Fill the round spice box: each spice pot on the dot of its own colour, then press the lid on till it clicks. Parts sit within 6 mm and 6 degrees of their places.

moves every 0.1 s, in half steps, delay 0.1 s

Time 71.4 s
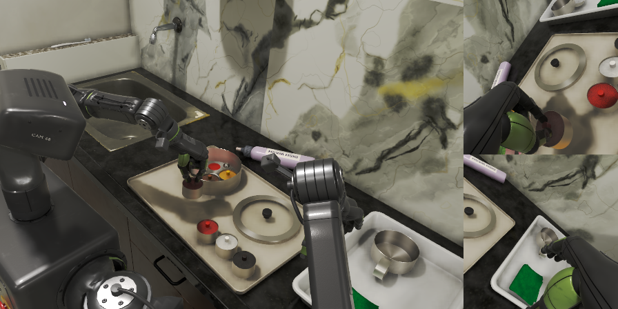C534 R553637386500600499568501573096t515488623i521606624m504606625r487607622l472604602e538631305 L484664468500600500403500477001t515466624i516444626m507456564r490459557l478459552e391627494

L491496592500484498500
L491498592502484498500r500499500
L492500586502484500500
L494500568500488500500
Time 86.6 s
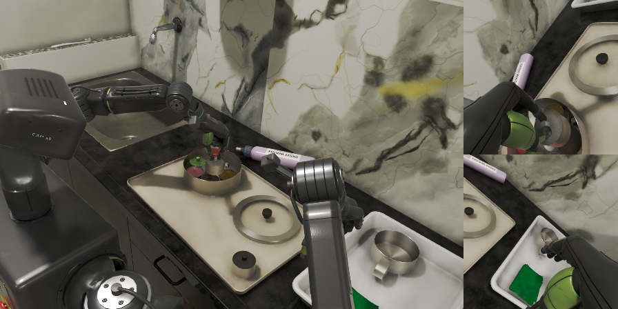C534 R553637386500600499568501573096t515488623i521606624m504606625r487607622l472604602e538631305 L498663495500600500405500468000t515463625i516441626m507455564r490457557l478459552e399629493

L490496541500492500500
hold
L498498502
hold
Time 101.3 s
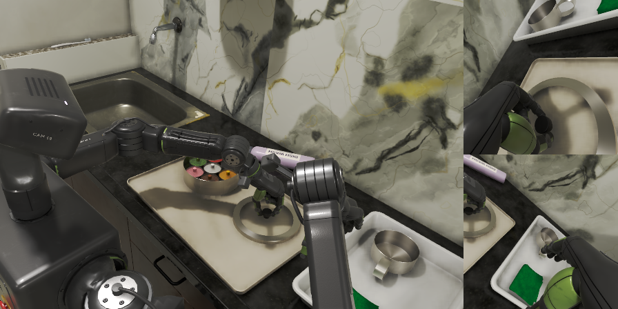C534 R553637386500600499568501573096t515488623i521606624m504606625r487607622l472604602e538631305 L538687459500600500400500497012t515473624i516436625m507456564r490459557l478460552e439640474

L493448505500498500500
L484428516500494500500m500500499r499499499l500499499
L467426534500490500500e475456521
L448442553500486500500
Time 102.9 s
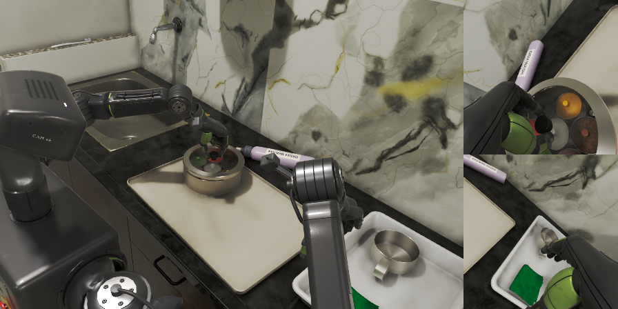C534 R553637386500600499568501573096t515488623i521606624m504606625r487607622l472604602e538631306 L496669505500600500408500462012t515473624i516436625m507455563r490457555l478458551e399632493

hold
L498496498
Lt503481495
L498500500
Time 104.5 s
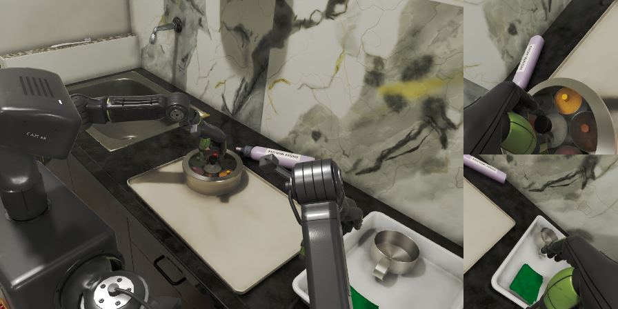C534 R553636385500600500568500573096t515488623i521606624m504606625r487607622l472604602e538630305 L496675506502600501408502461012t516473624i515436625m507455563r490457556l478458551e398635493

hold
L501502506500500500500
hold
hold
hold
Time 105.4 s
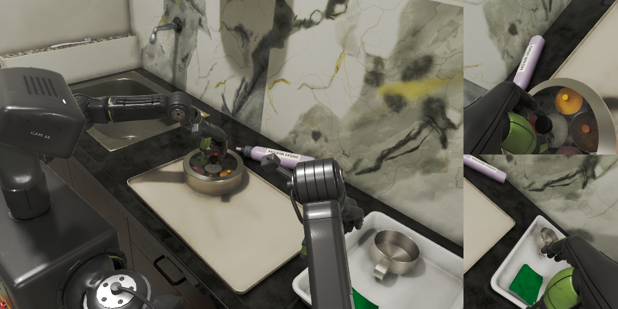C534 R553637386500600499568501573096t515488623i521606624m504606625r487607622l472604602e538630305 L497675506501600500408502461013t516473624i516436625m507455563r490457555l478458551e398635493

hold
hold
L498498500t500490498i501509498
L498502500t500501500i500501500
Lt500502500i500498500
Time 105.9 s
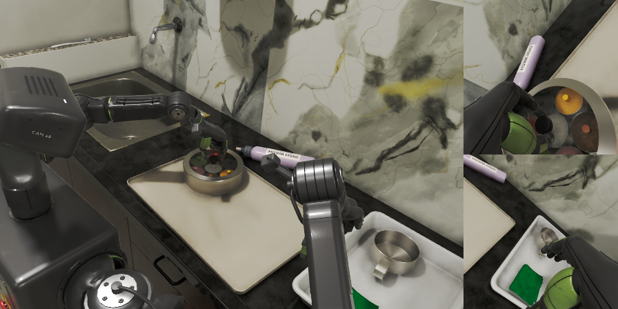C534 R553637386500600499568501573096t515488623i521606624m504606625r487607622l472604602e538630305 L497675506502600501408502461013t516474624i516436625m507455563r490457555l478458551e398635493

Lt500504500i500496500
Lt500510500i500488500m500501503r500501502l500501501
Lt500512500i500488500m500501507r500502506l501503503
Lt499512500m499501508r500501504l501502505
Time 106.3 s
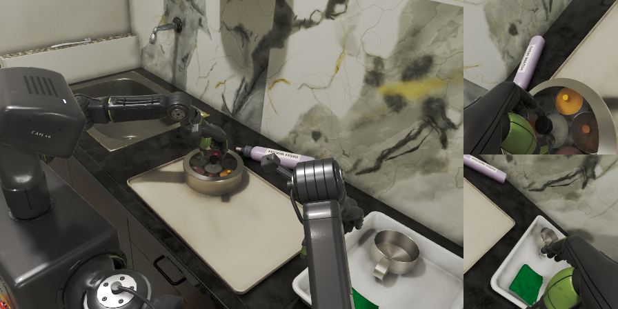C534 R553637386500600499568501573096t515488623i521606624m504606625r487607622l472604602e538630305 L497675506502600501408502461020t516478624i516431626m507455563r490458556l478459551e398635493

L496498499t499509500m499500506r501502504
L496484499m500500505r500501505
L496464499t499503500i499500500m500500503l500500502
L494436497t500496500m500500502r500499503
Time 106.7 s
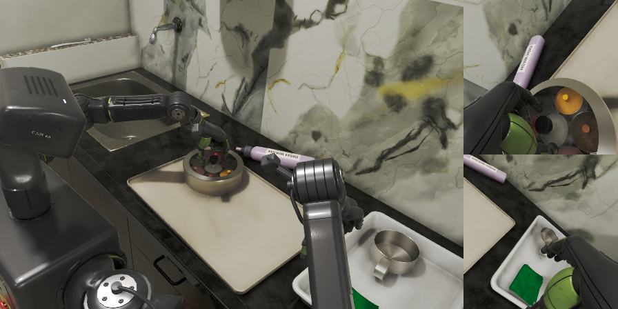C534 R553637386500600499568501573096t515488623i521606624m504606625r487607622l472604602e538630305 L497674506502600501408502461036t515490624i516422625m506456572r490460562l478461556e398635493

L491414493t500494500r500500502l500500502
L477406480l501500502e490454499
L460408468r500500501e476452499
L442420455l501500501
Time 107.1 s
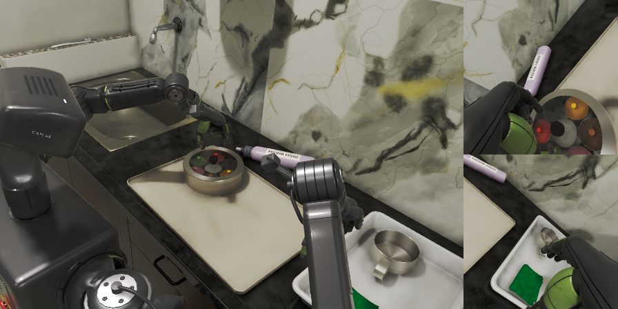C534 R553637386500600499568501573096t515488623i521606624m504606625r487607622l472604602e538630305 L496660505502600501408502461032t515486624i515422625m506457574r490460566l478461558e397627493

L433436448l500500501
L440456453
L456476465
L476490482
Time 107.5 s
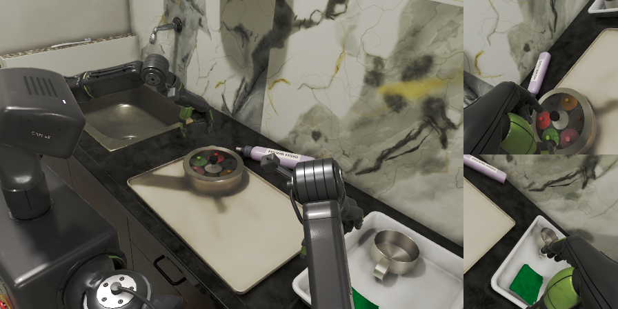C534 R553637386500600499568501573096t515488623i521606624m504606625r487607622l472604602e538631305 L482644494502600501408503461030t515485624i515422625m506457574r490460566l479461559e387621493

hold
L498498498
hold
hold
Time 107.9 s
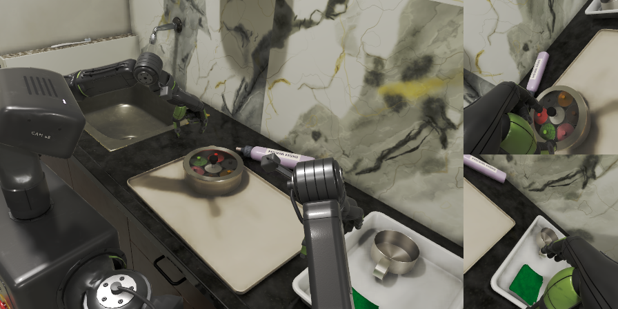C534 R553637386500600499568501573096t515488623i521606624m504606625r487607622l472604602e538631305 L480643492502600501408502461030t515485624i515422625m506457574r490460566l478461560e385621493

L496498499
hold
hold
L496500499
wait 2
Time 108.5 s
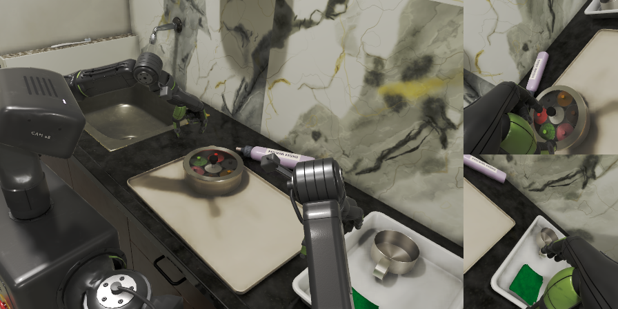C534 R553637386500600499568501573096t515488623i521606624m504606625r487607622l472604602e538631305 L480643492502600501408502461030t515485624i515422625m506457574r490460566l478461560e385621493

hold
hold
hold
hold
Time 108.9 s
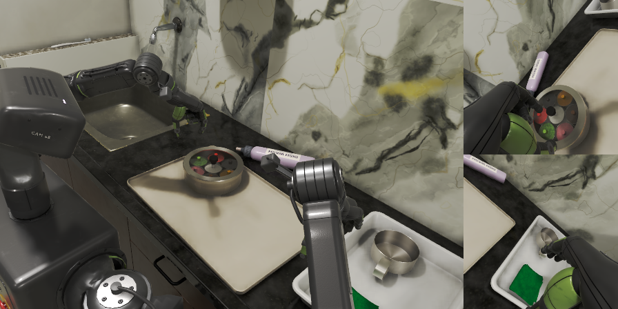C534 R553637386500600499568501573096t515488623i521606624m504606625r487607622l472604602e538631305 L479643492502600501408502461030t515485624i515422625m506457574r490460566l478461560e385621493

hold
hold
hold
hold
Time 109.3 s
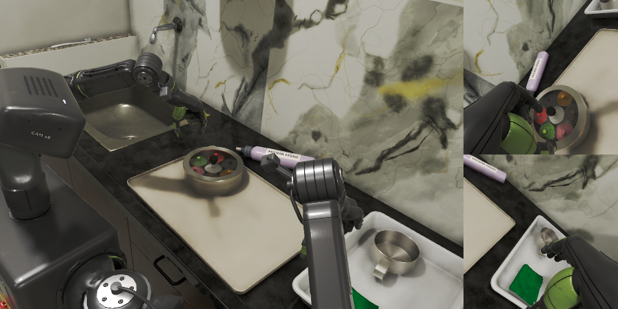C534 R553637386500600499568501573096t515488623i521606624m504606625r487607622l472604602e538631305 L479643492502600501408502461030t515485624i515422625m506457574r490460566l478461560e385621493

done
